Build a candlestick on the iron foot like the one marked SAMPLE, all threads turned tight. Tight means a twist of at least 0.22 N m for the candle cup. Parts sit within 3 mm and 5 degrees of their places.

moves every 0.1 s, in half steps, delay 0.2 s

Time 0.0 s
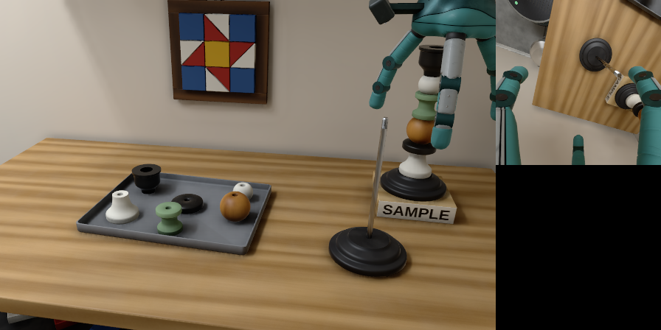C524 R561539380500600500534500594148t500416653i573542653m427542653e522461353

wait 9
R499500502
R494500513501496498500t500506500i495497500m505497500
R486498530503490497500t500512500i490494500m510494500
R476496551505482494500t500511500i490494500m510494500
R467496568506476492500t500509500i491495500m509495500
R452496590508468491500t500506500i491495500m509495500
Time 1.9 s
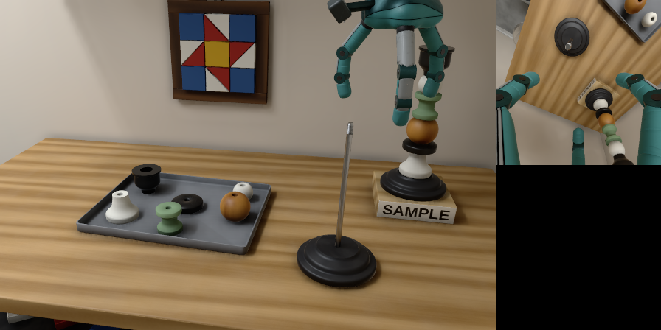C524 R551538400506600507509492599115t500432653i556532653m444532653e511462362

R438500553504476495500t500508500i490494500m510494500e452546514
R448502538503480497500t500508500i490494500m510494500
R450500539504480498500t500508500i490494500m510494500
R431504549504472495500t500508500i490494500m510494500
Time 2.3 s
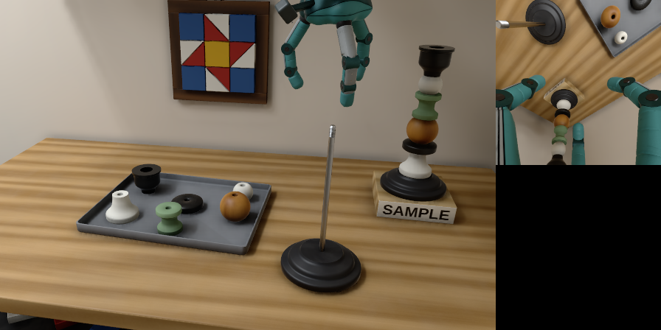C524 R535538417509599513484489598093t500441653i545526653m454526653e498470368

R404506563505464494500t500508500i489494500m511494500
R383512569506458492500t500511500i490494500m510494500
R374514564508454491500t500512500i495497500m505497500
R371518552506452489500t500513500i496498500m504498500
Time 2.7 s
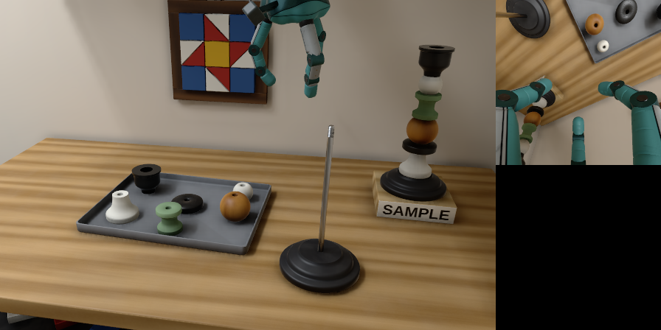C524 R520539428509598518465487593068t500451653i534519653m466519653e487473372

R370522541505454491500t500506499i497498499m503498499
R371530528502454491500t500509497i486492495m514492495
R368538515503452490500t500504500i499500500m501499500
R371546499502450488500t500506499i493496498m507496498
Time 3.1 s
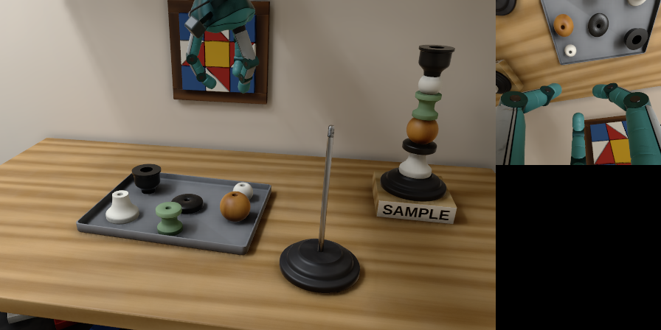C524 R494542439509597524435487575048t500465653i527516653m473516653e470481373

R373554484500448487500t500501501i506504502m494504502
R385562467499450486500
R396572447497450485500
R420576431493452484500
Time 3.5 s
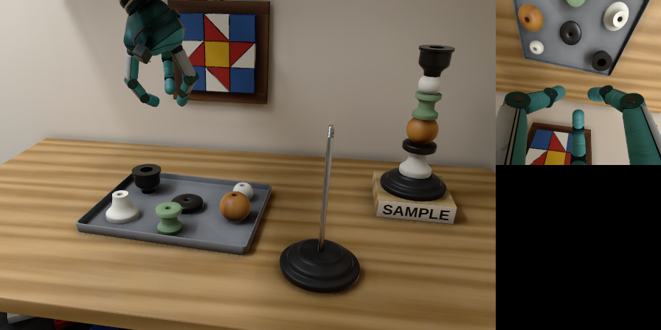C524 R466551440507596528412493547035t500471652i521512651m479512651e453494367

R442576423491458482500
R466566428493466484500
R483554436495474488500
R494538454494482492500
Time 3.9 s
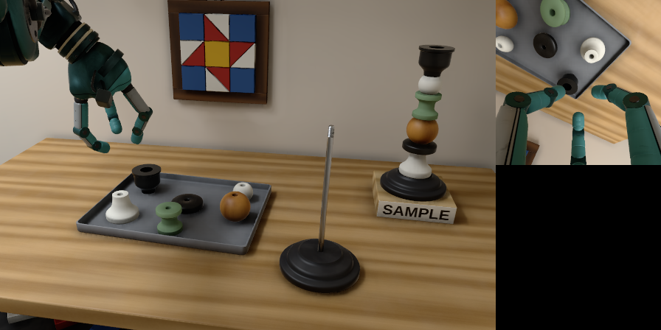C524 R448567427510596526401506515043t500470652i526515652m474515652e444511351

R500524469497490495500
R500512484498496496500
R499506494498498499500
hold
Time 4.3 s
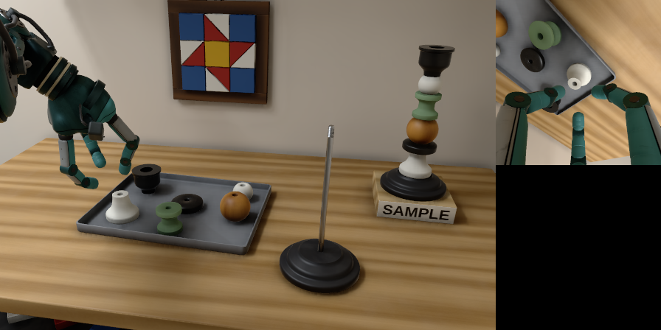C524 R446575417513596525401513500044t500470652i526515652m474515652e444519340

hold
R503508500
R506522499
R509538502500502500500
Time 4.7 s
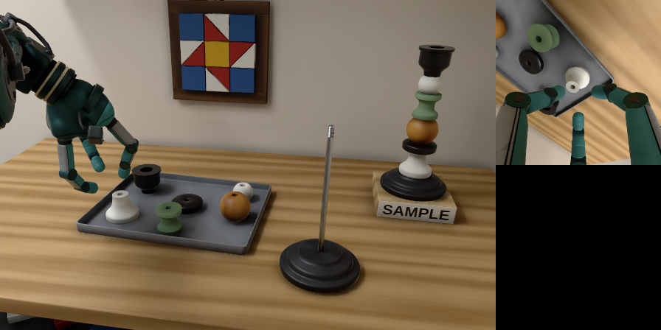C524 R446576416513596524401514499044t500470652i526515652m474515652e444520340

R509548508
R508548509
R505540509
R503526505
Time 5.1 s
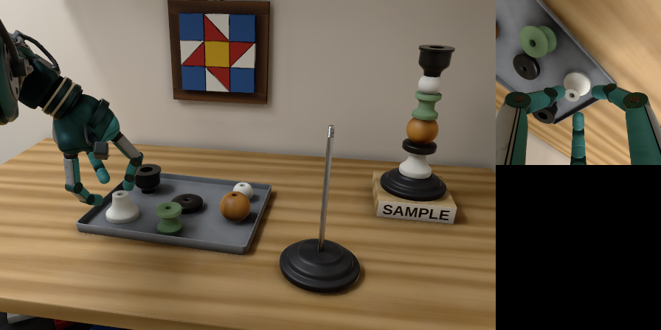C524 R448583416514596524401514500044t500470652i526515652m474515652e444519341

R502514504502500501500
R502508501
hold
hold
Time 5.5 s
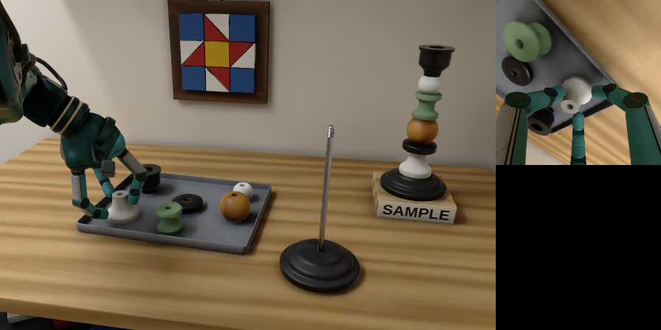C524 R448589418513596524401514500044t500470652i526515652m474515652e444517344

hold
Rt500505500i495497500m505497500
Rt500510500i491495500m509495500
Rt500506500i495497500m505497500
Rt500504499i495497498m505497498
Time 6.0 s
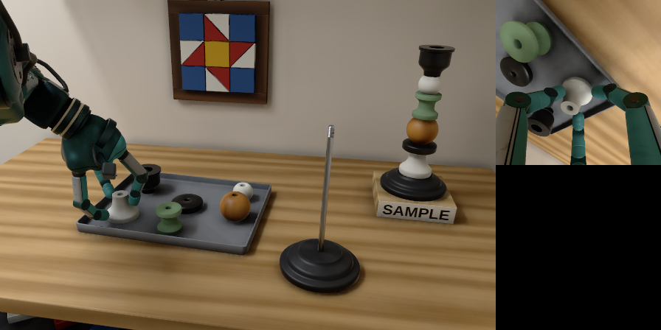C524 R448590418513596524401513500042t500471652i526515652m474515652e444517344

Rt500506497i491495496m510494495
Rt500510496i488493494m514492493
hold
Rt500511496i494496497
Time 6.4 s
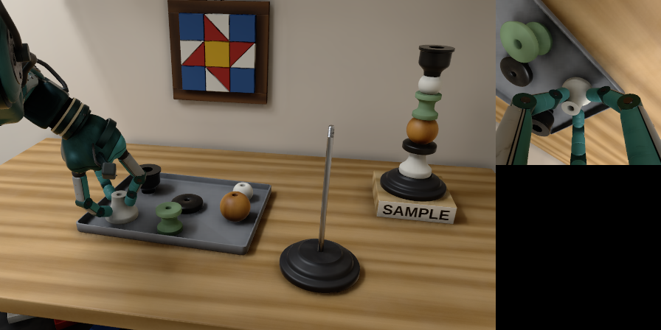C524 R448590418513596524401513500027t500477652i517510651m480512652e444517344

hold
Rt500510496i498499499
R500494500t500507498i502501502m508495497
R500484500
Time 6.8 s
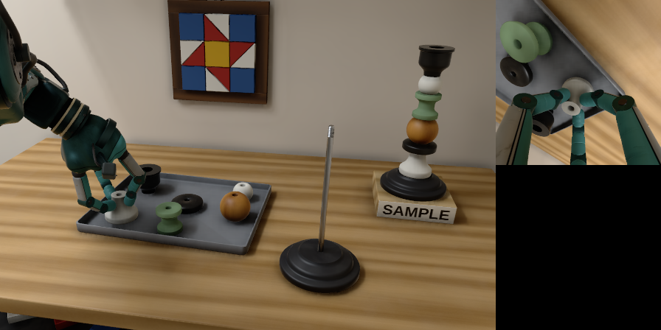C524 R448590418513596524401513500020t500478652i510505647m481511652e444517344

R505466497i502501501m508495497
R516448493i500500499m509494496
R537432484
R557426475i499499499m510493495
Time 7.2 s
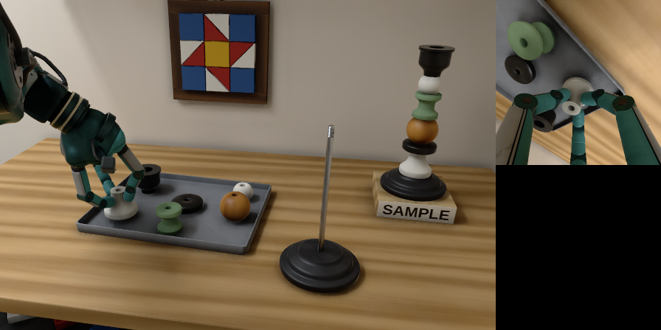C524 R449586418513596524401513500022t500478652i511506649m480511652e444518343

R572426466t500508496i498499499m512493495
R579428464t500509496i497498499m513492494
R583430465t500510496m513492494
R583432465
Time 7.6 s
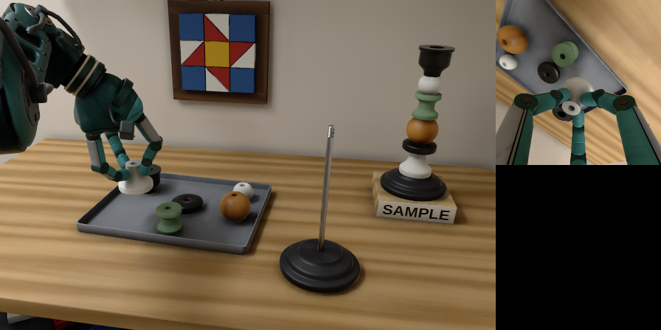C524 R459571413513596525401513500021t500478652i510506648m480511652e450524335

R586434462498502499500
R586436462
R586438462
R587440463
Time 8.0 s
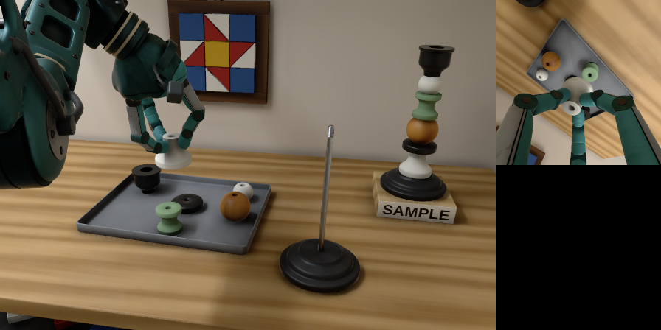C524 R477557405513596524401513500020t500478652i509505648m481511652e458527330

R589440462
R590442460
R590444460
R593446460
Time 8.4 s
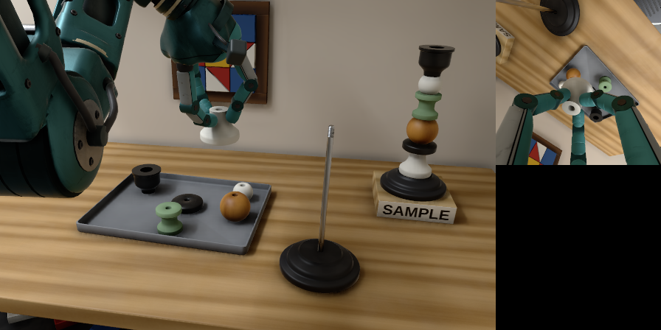C524 R495544397513596524401513501020t500478652i509505648m481511652e465528329

R593452460t500506497i502501501m508494496
R593458460m508494496
R582474464m508494496
R570494469m508494496
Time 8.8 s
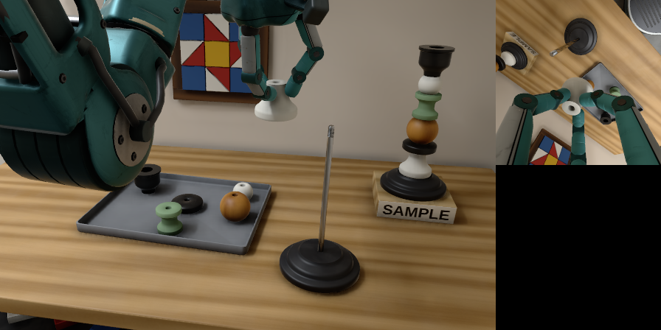C524 R514533389513596524401513501020t500478652i509505648m481511652e474526330

R548510480
R525518489
R505518497
hold
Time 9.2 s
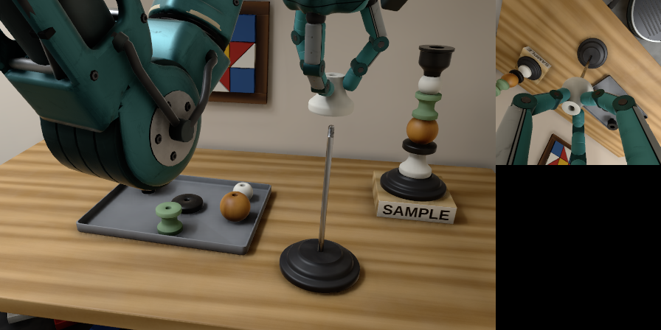C524 R529531382513596524401513501021t500478652i511506648m481511652e481525329

hold
hold
hold
hold
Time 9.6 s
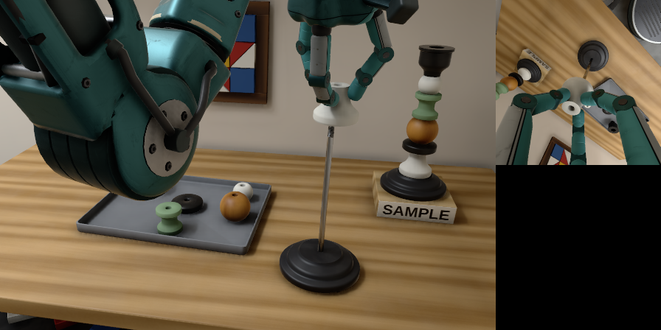C524 R530533382513596524401514501021t500478652i511506648m481511652e481526327

R499502502t500507497i499499499m509494496
R497504503497502500500t500508497m509493496
R496506505m509493496
R496506505m509493496
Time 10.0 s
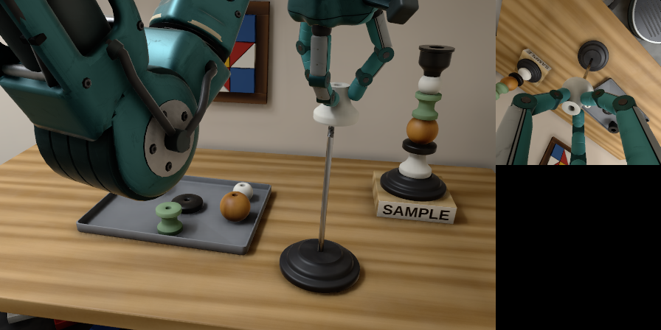C524 R530533382513596524401514501021t500478652i511506648m481511652e481526327

R497508503
R499510502
R498510499
R498508499
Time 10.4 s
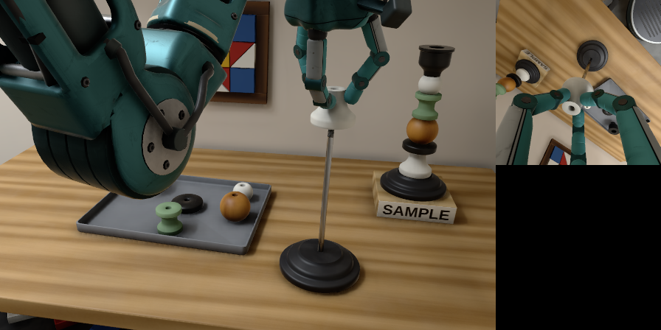C524 R529535383513597522401513502021t500478652i510506648m480511652e480526327

R500508500
hold
R500504500
hold
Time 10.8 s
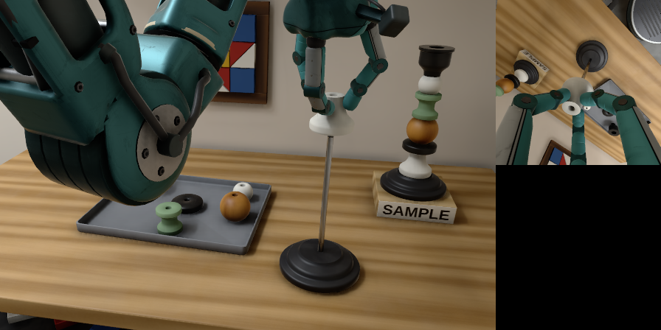C524 R529537383513596523401513502021t500478652i510506648m480511652e479527326

hold
hold
R500510500
R500524500
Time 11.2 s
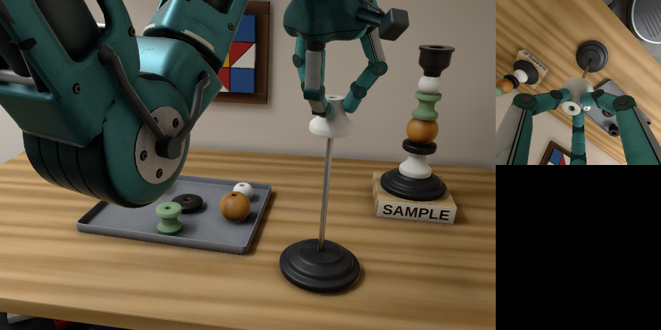C524 R529537383514596523401513502021t500478652i510506648m480511652e479527326

R500546500
R500566500503498500500
R500586497509500495500
R498596499516500490500
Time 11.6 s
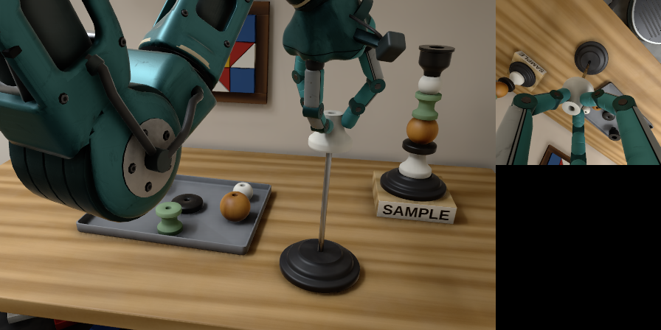C524 R529544383513597522401513501021t500478652i510506648m480511652e478528324

R498598499519500490500
R498596499515500492500i498499500m511493495
R500590500509500495500t500506498i500500501m509494496
R500578503m509494496
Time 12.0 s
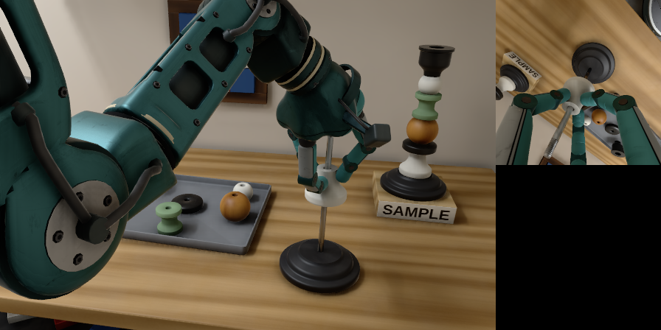C524 R529564382518593532402518503021t500478652i510506648m480511652e471533311

R500564503m509494496
R502550501i499499499m509494496
R502534501
R500520500
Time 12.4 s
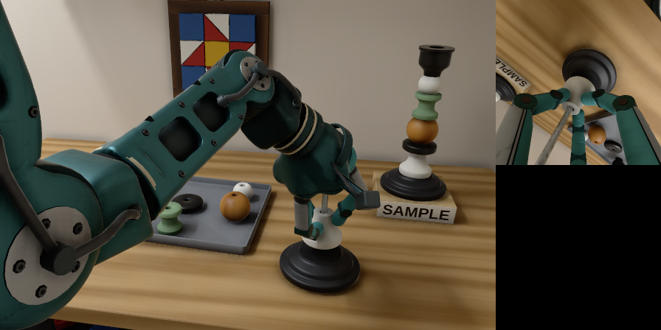C524 R529579382520592535402520503022t500478652i511506649m480511652e468534306

R500508500
hold
hold
R500502500t500503499m504497498
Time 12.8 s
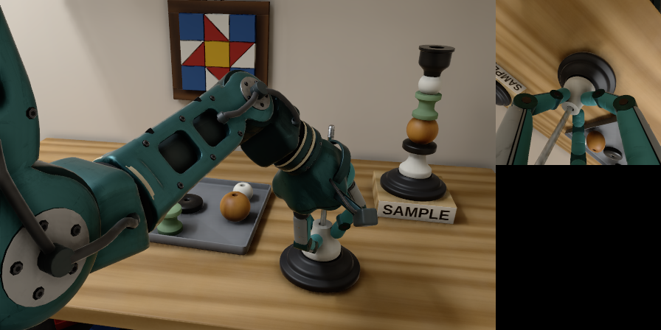C524 R529583382520592535402520503022t500478652i511506648m480511652e468534305

Rt500500499i499500500m501500500
R500500500t500499500i501501500m499500500
R500496500t500499500i502501500m499501500
R498488496t500498500i503502500m498501500
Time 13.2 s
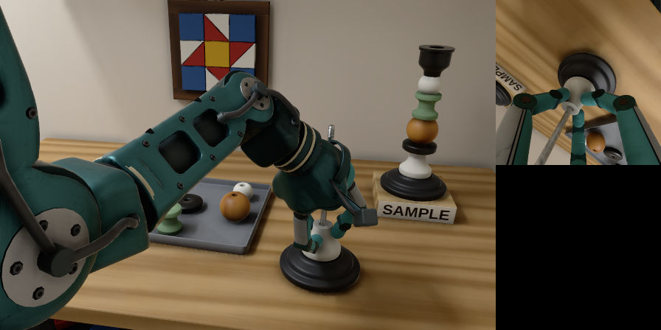C524 R529583382520592535402520503023t500477652i511506648m480512653e468534306

R495476491t500497500i503502501m498501500
R490454481t500491500i511507503m493504500
R485434474t500487500i517510503m489506499
R482426472t500483500i521512503m485508500
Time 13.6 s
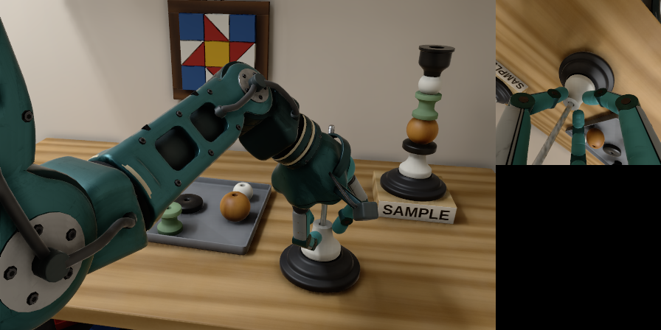C524 R528579381520592535402520503029t500474652i514508649m477513653e467535305

R479428472t500485500i519511502m486508500
R462446477496494502500
R440468482493486502500i507504500
R414486491491478505500
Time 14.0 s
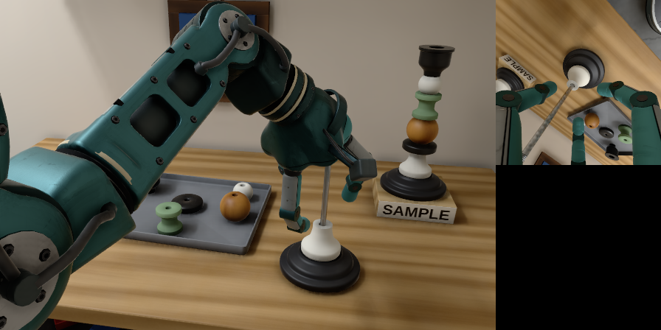C524 R524564375520592535402520503070t500455652i536521652m462522653e465535301

R397496503488472505500i502501500
R391506519485468506500
R395514533484466507500
R408520548482464506500
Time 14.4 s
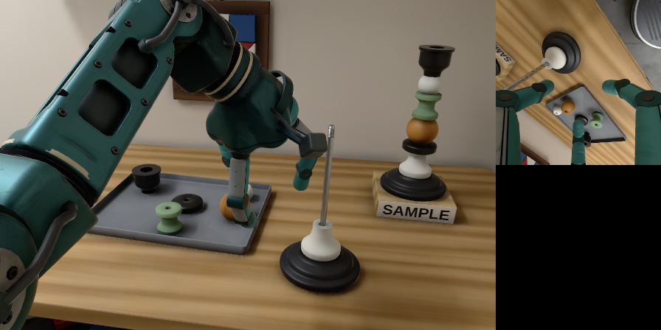C524 R505562374512594530403517485077t500453652i540523652m459523653e462535296

R421524561483462504500
R433524577482464503500
R444526586482464503500
R457528596483464502500
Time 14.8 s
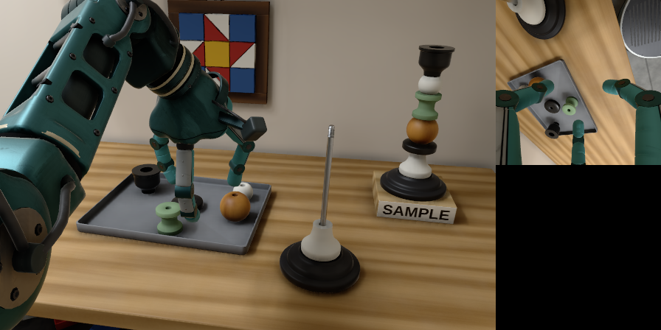C524 R487566384503598520409511459077t500453652i541524652m459523653e462535302

R470532605484464500500
R485532609486468499500
R496534606488472498500
R503532591491478498500
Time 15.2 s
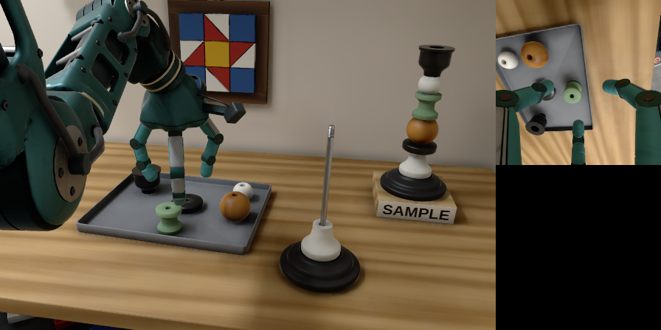C524 R478572405499600507423504436077t500453652i541524652m459523653e462531322

R509530570496484499500
R510524545498490499500
R508518522
R504510508
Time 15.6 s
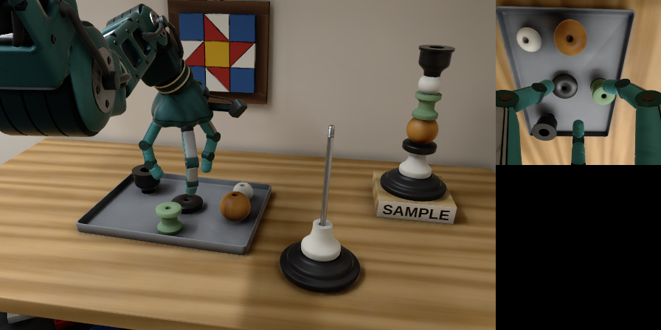C524 R479579422500600500433499425077t500453652i541524652m459523653e463521341

hold
hold
hold
R503512500500498500500
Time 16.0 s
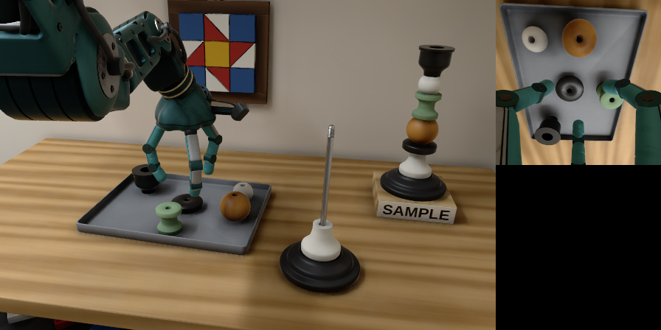C524 R479581424500600500434500425077t500453652i541524652m459523653e464519345

R503524500
R501538498
R500548500
R500548500
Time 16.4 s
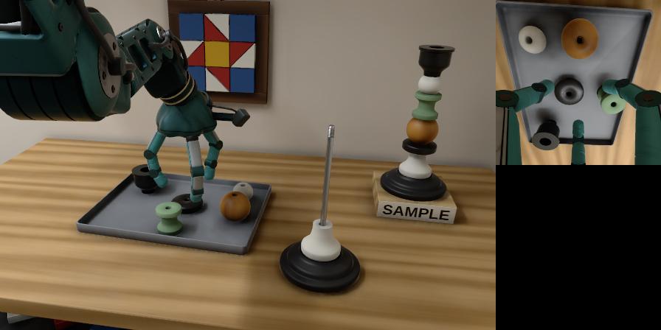C524 R479584424500600500435500424077t500453652i541524652m459523653e464519345

R500538500
R500526500
R500516500
R500508500
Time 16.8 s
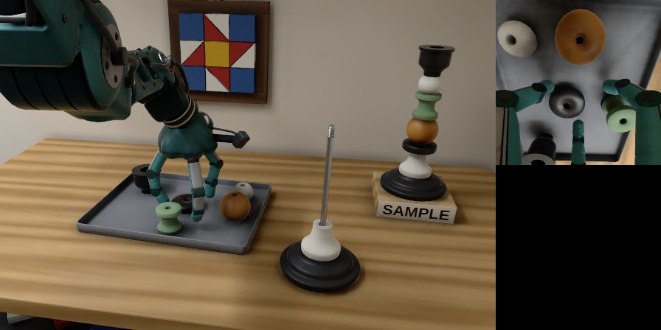C524 R479593423500600500435500424077t500453652i541524652m459523653e464517347

hold
hold
hold
Rt500505500i495497500m505497500
Rt500511500i490494500m510494500
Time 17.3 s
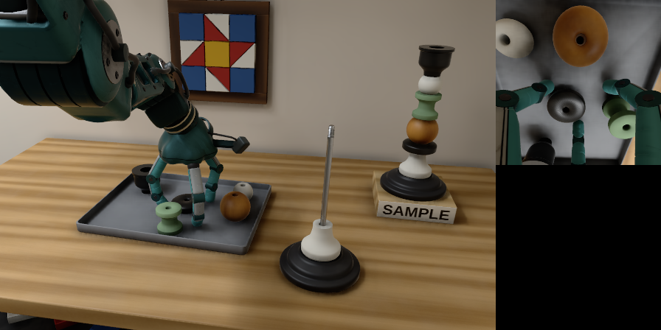C524 R479595423500600500435500424077t500453652i541524652m459523653e464516347

Rt500512500i490494500m510494500
Rt500502500i498499500m503499500
Rt500503499i496497499m506496498
Rt500508498i491495497m512493496
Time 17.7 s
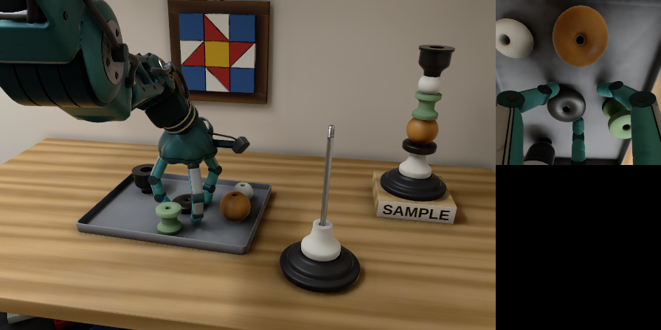C524 R479595423500600500435500424061t500461653i532519652m465520653e464516347

Rt500511497i488493496m514492495
Rm513493496
R500494500t500514497i493496498m515491496
R500484500
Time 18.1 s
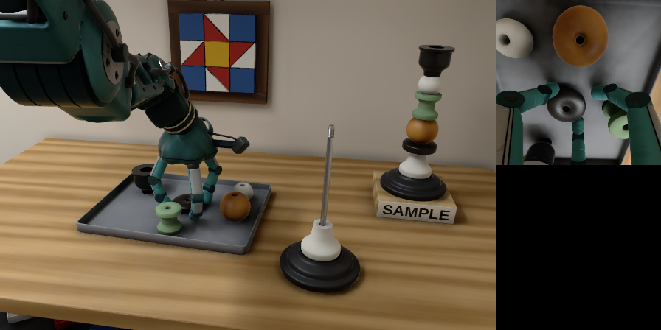C524 R479595423500600500435500424053t500461652i524514649m467519652e464516347

R504466501t500513497i498499500
R513444497500502500500
R528426495500504500500
R545416490500506500500
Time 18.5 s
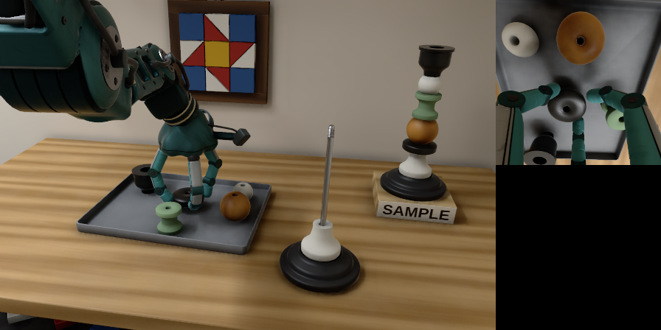C524 R480590424500600500434500424049t500462652i519511648m466519652e464517346

R557412485500506500500
R563414480498508499500
R566416474498510499500
R567418470499510502500
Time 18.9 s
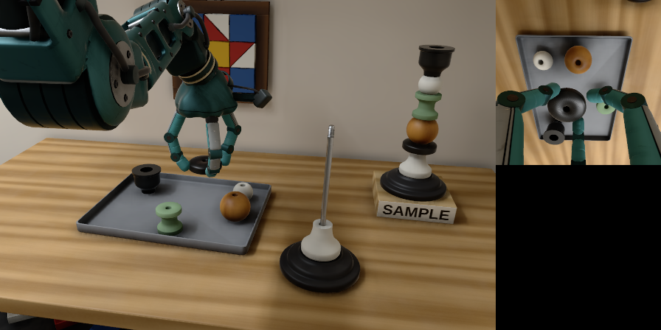C524 R490572421500600501431501427049t500462652i519511649m466519652e467520343

R567420462499510502500
R568422458500510500500
R569428451498512499500
R569432445498512499500
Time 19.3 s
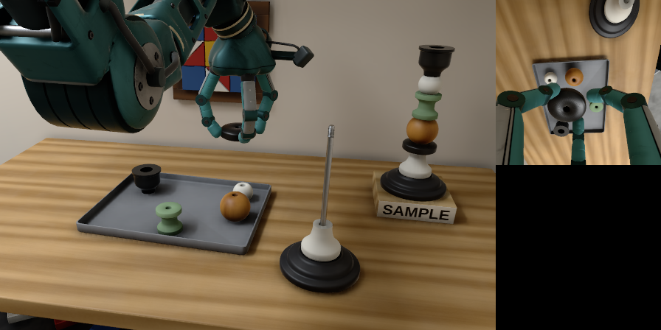C524 R503555414500600501426500433049t500462652i519511649m466519652e473520342

R567438438498512499500
R563446430499512502500
R558456423499514502500
R555466418498514499500
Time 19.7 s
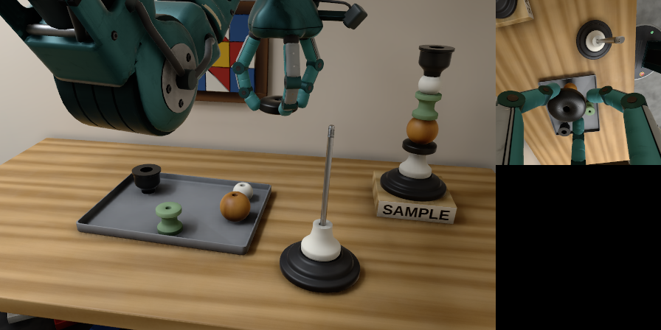C524 R518542402501600501421501439049t500462652i519511649m466519652e480519340

R545482420498512499500
R532500430499510502500
R521512450499506502500
R510516472498504499500
